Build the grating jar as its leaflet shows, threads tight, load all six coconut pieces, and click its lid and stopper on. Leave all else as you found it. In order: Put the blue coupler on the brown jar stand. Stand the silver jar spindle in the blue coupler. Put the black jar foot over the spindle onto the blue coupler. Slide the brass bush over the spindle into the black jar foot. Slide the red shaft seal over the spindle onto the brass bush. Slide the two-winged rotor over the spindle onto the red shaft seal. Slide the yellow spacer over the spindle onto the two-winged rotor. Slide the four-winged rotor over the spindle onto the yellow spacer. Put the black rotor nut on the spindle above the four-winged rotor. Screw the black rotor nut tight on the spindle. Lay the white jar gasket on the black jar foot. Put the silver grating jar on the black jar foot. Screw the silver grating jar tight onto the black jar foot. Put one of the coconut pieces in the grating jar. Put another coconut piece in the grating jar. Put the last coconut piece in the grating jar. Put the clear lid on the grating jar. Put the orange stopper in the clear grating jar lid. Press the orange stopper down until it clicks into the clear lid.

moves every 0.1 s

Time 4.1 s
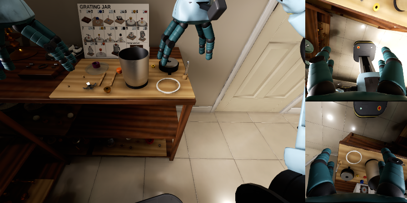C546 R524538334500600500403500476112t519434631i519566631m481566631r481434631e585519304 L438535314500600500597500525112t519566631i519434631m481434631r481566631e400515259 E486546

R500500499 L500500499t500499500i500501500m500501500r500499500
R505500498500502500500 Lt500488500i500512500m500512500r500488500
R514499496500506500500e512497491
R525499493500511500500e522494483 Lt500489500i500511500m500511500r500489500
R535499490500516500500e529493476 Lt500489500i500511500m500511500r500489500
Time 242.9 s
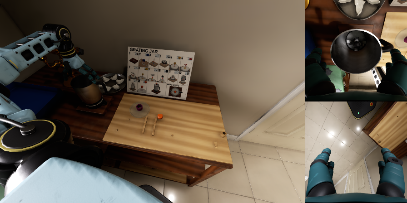C549 R607535258500600500453500588112t519434631i519566631m481566631r481434631e611517191 L410601379500600500600499493112t518582621i519419621m481419621r481581621e396549304 E533549

L500499499500431500500m500499500
L500499499500432500500
L500499498500432501500
L500499498500432501500
L500499499500432500500
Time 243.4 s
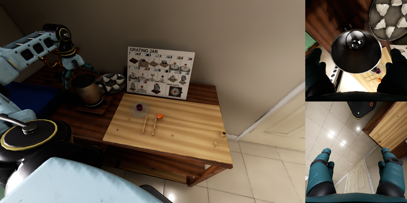C549 R607535258500600500453500588112t519434631i519566631m481566631r481434631e611517191 L410601379500600500563500578112t518582621i519418621m481418621r481581621e396549304 E533549

L501500499500431500500
L501502499500432500500
L501509498500432500500
L500517498500437500500
L500524498500453500500
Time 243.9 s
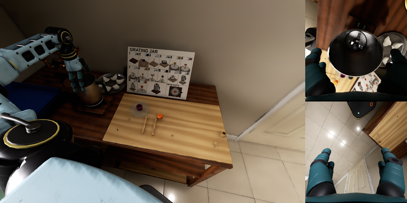C549 R607535258500600500452500588112t519434631i519566631m481566631r481434631e611517191 L410604379500600500475500597112t518582621i519418621m481418621r481581621e396548304 E533549

L500527499500470500500
L500520499
hold
hold
hold
hold
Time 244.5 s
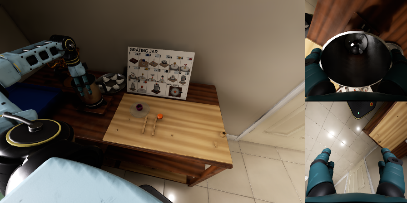C549 R607535258500600500452500588112t519434631i519566631m481566631r481434631e611517191 L410611379500600500458500591112t518582621i519418621m481417621r481581621e396549304 E533549

Lt500496502i500508505m500507504r500492505
Lt500486507i500524510m500522510r500477510
Lt500476509i500540512m500538512r500461512
Lt500475509i500542511m500540511r500458511
L500501499500503500500r500459510
L500501499500515500500r500461509
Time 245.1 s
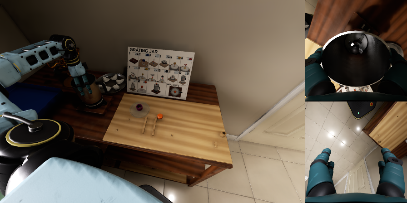C549 R607535258500600500452500588112t519434631i519566631m481566631r481434631e611517191 L410610379500600500458500591112t519575624i519426624m481425624r481575624e396549304 E533549

L500502499500530500500
L500502499500548500500r500461509e499504500
L500502500500562500500
L500503500500570500500
L500503500500573500500
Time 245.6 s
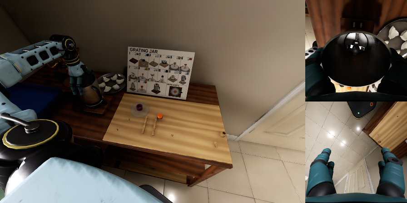C549 R607535258500600500452500588112t519434631i519566631m481566631r481434631e611517191 L410610380500600500522500598112t519574624i519426624m481425624r481574624e396549305 E533549

L500504499500574500500
L501504499500574500500
L501504499500575500500
L501505499500575500500
L501505499500574500500
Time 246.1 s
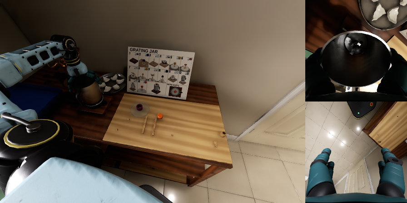C549 R607535258500600500452500588112t519434631i519566631m481566631r481434631e611517192 L411610380500600500595500530112t519574624i519425624m481425624r481574624e396549305 E533549

L501505499500574500500
L501506499500574500500
L501506499499574500500
L501506498499574500500e499503500
L500506498499571500500e500503500
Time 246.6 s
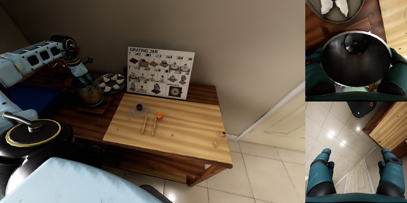C549 R607535258500600500453500588112t519434631i519566631m481566631r481434631e611517192 L411611380500600500581500441112t519574625i519425624m481425624r481574624e396549305 E533549

L500506498500559500500e499503500
L500506498500545500500
L500506499499532500500
L500506499499522501500
L500506499499515501500
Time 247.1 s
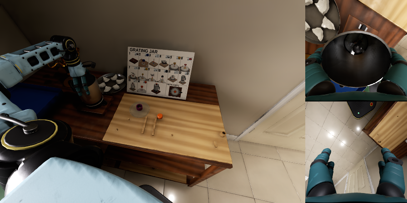C549 R607535258500600500453500588112t519434631i519566631m481566631r481434631e611517192 L410611380500600500525500403112t519574625i519425624m481425624r481574624e396550305 E533549

hold
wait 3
Lt499486505i501527508m501525508r501473508
Lt500496502i500507503m500507503r500493503
L500503499t500502499i500499499m500499499r500502499
L500494499500507500500i500499500m500499500
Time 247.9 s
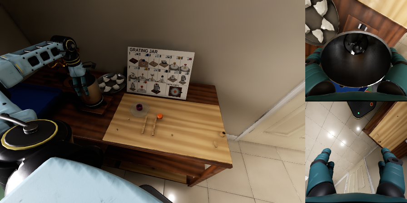C549 R607535258500600500452500588112t519434631i519566631m481566631r481434631e611517192 L410611380500600500520500402112t520575624i519424623m481423623r481576623e396550305 E533549

L500483499
L500469499
L500460498r500499501
L500460498t500502499i500498499m500498499r500502499
L500467498t499505498i500496498m500496498r500504498
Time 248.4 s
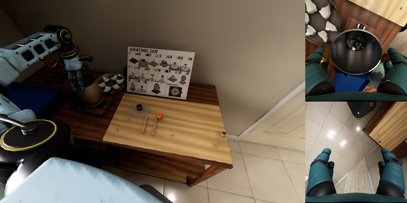C549 R607535258500600500453500588112t519434631i519566631m481566631r481434631e611516191 L411600379500600500515500401112t519576623i519423623m481423623r481577623e396549304 E533549

L500479499t499506498i500495498m500495498r500505498
Li500496498m500496498r500505498
Lt500502499i500497499m500497499
Lt500501499i500498499m500498499
hold
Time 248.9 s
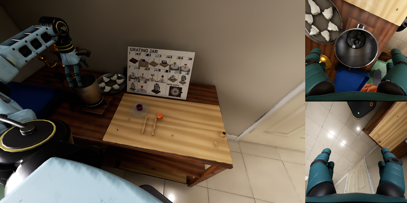C549 R607535258500600500453500588112t519434631i519566631m481566631r481434631e611516191 L411595379500600500515500401112t519583620i519417621m481417621r481583620e396549304 E533549

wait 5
L500498499t500492505i500507505m500507504r500492505
L500496499t500487508i500512508m500512507r500488508
Lt500488508m500511508r500488508
Lt500489506i500513507m500512507r500488507
Lt500490504i500513505m500511505r500488505
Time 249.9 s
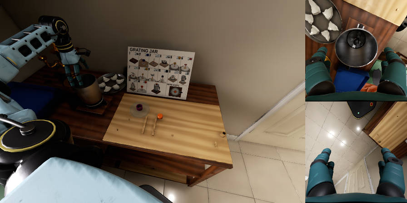C549 R607535258500600500452500588112t519434631i519566631m481566631r481434631e611516191 L411594379500600500515500401112t519569629i519429628m481428628r481571628e397549305 E533549

Lt500489502i500512503m500513503r500488503
Lt500486501i500511501m500511501r500490501
Lt500488500i500512500m500513500r500488500
Lt500489500i500511500m500512500r500489500
Lt500489500i500511500m500512500r500489500 B499503496
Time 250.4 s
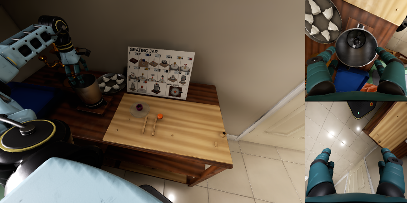C549 R607535258500600500453500588112t519434631i519566631m481566631r481434631e611516191 L411594379500600500515500401088t519551631i519447631m481446631r481554631e397549305 E533549

Lt500488500i500512500m500512500r500489500 B495512486
Lt500489500i500512500m500512500r500489500 B490523472
Lt500489500i500511500m500512500r500489500 B485535458
Lt500495500i500512500m500512500r500489500 B482544447
Lt500495500i500505500m500505500r500490500 B480551439
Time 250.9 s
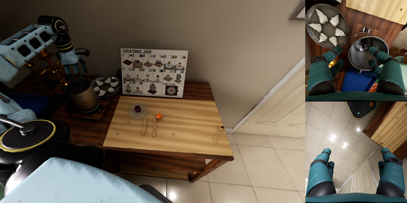C549 R607535258500600500453500588112t519434631i519566631m481566631r481434631e610516191 L410594379500600500515500401056t519535631i519463631m481463631r481538631e395549305 E533549

Lt500496500i500505500m500505500r500495500 B478556434
Lt500499500i500501500m500501500r500499500 B478558431
Lt500495499i500510499m500510499r500492499 B478558431
Lt500499500i500501500m500501500r500499500 B479555434
Lt500494499i500508499m500507499r500492499 B481549441
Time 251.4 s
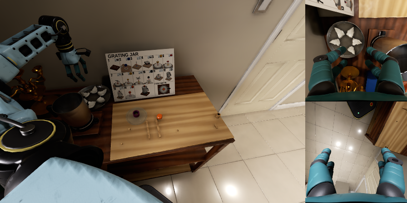C549 R607535258500600500452500588112t519434631i519566631m481566631r481434631e611516191 L411594379500600500515500401044t519530631i519470631m481471631r481530631e397549305 E533549

Lt500501500i500499500m500498500r500501500 B484541451
B487531462
Li500497500 B491520475
B496509489
hold
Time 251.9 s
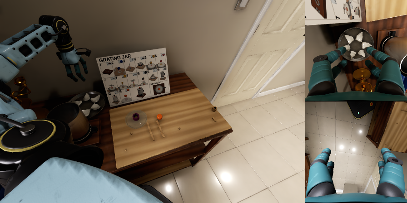C549 R608534258500600500453500588112t519434631i519566631m481566631r481434631e612517191 L411595379500600500515500401045t519531631i519469631m481469631r481531631e398549304 E533549

hold
hold
hold
hold
hold
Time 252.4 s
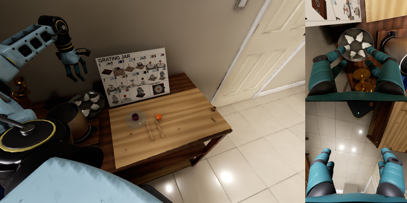C549 R607535258500600500453500588112t519434631i519566631m481566631r481434631e611516191 L411594379500600500515500401046t519531631i519469631m481469631r481531631e397549304 E533549

hold
hold
R501502498 L501501499
R500508498e500508500 L500507499e500508500
R499516498e500517500 L500516498e500517500
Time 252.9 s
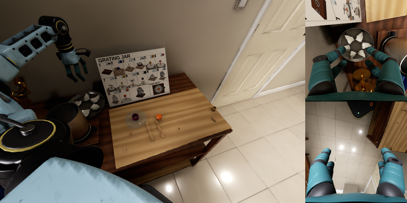C549 R607535258500600500452500588112t519434631i519566631m481566631r481434631e611517191 L411595379500600500515500401046t519531631i519469631m481469631r481531631e396549305 E533549

R500524499e500524501 L500523498e500525500
R500525499e499526501 L500525499e500528500
R501521499e500522501 L500520499e500523501
R500513498 L500512499
hold
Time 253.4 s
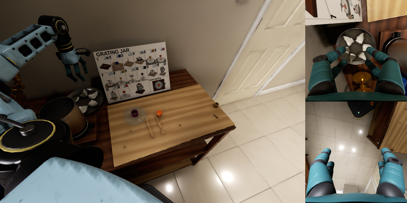C549 R607535258500600500452500588112t519434631i519566631m481566631r481434631e611516191 L411594379500600500515500401046t519531631i519469631m481469631r481531631e396549304 E533549

hold
hold
hold
hold
Lt500506502i500494502m500494502r500506502
Lt500518503i500482503m500482503r500518503
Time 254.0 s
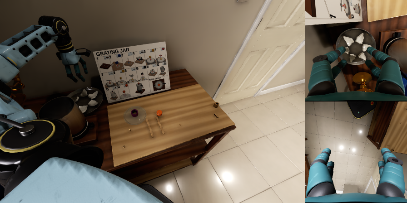C549 R607535258500600500453500588112t519434631i519566631m481566631r481434631e611517191 L411595379500600500515500401052t519534632i519466632m481467632r481533632e397549305 E533549

Lt500525501i500472501m500473501r500528501
Lt500525499i500471498m500471499r500529498
Lt500519497i500479497m500479497r500521497
Lt500511498m500488498
hold
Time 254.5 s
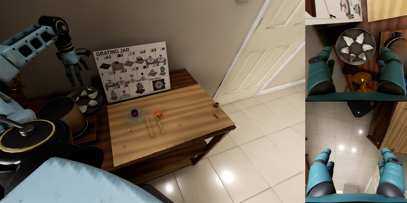C549 R607535258500600500453500588112t519434631i519566631m481566631r481434631e611517191 L411595379500600500515500401112t519565631i519435631m481435631r481565631e397549305 E533549

hold
L500494497500493500500t500493500i500507500m500507500r500493500
L500489496500486500500t500488500i500512500m500512500r500488500
L500483495500477500500t500488500i500512500m500511500r500488500
L500478494500471500500t500489500i500511500m500510500r500489500
